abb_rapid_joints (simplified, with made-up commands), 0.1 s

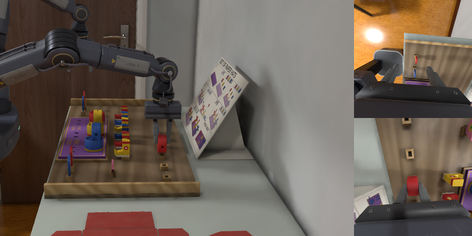R joints 2 65 17 45 -36 77 106, 661 -176 80, 0 0 -100, -100 0 0, 27. L joints -27 10 -50 107 -13 60 74, 372 365 183, 0 0 -100, 100 0 0, 74. Torso joints 513. Base. Camera 515 -1694 631, 12 95 -30, 99 -11 4
T_ROB_R: MoveAbsJ [1.9,64.8,17.0,44.7,-36.5,76.7,106.2], v10, fine, tool0;
T_ROB_R: g_MoveTo 27.5;
T_ROB_L: MoveAbsJ [-27.1,9.8,-49.8,107.1,-13.0,59.6,74.1], v10, fine, tool0;
T_ROB_L: g_MoveTo 74.4;
Set_torso [512.9];
Set_base [0.0,0.0,0.0];

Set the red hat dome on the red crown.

T_ROB_R: MoveAbsJ [-0.3,61.5,17.0,45.8,-35.5,79.5,107.5], v200, fine, tool0;
T_ROB_R: g_MoveTo 24.4;
Set_base [-0.1,-0.2,0.0];
